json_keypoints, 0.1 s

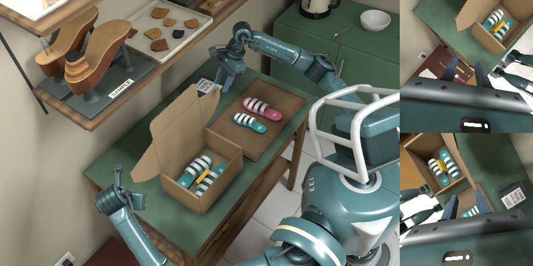R 591 -164 317, 18 38 -91, 95 -32 5, 40. L 539 350 278, 29 -40 -87, -86 -50 -5, 40. Base. Camera -31 607 1250, 45 -45 -77, -78 -62 -9
{"right": {"points": [569.9, -209.5, 425.9, 562.9, -154.8, 315.3, 619.4, -174.0, 318.3]}, "left": {"points": [504.5, 398.2, 382.4, 513.2, 334.7, 276.6, 565.1, 364.6, 279.9]}, "base": [0.0, 0.0, 0.000]}

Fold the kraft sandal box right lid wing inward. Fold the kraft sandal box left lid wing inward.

{"right": {"points": [594.6, -221.9, 413.7, 590.3, -167.6, 302.7, 646.5, -187.7, 306.8]}, "left": {"points": [544.1, 369.3, 403.1, 548.4, 310.4, 294.4, 602.0, 336.9, 298.6]}}
